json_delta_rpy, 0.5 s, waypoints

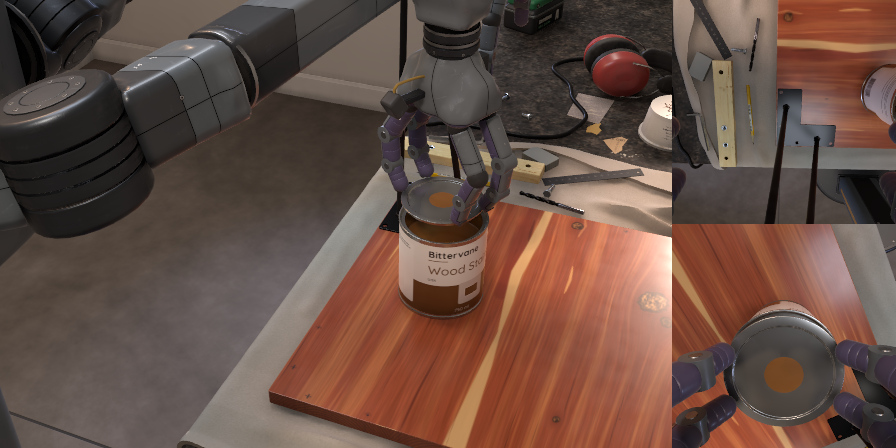R 575 274 184, -1 -1 -100, -91 42 0, 74, tips 22 -45 176, 22 48 176, -22 48 176, -22 -48 176. L 560 484 279, 0 0 -100, 0 -100 0, 151, tips 22 88 176, 22 -88 176, -22 -88 176, -22 88 176. Camera 838 -586 788, -34 73 -59, 91 40 -3

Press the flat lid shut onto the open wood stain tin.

{"right": {"position": {"x": 1.3, "y": 2.4, "z": -6.7}, "rotation": {"roll": 0.4, "pitch": -0.5, "yaw": 0.0}, "grip": 0.39, "thumb": {"thumb_x": 0.0, "thumb_y": 15.0, "thumb_z": -3.0}, "index": {"index_x": 0.0, "index_y": -23.9, "index_z": -4.0}, "middle": {"middle_x": 0.0, "middle_y": -24.9, "middle_z": -4.0}, "ring": {"ring_x": 0.0, "ring_y": 25.0, "ring_z": -4.0}}, "left": {"position": {"x": 0.1, "y": -0.7, "z": 0.2}}}
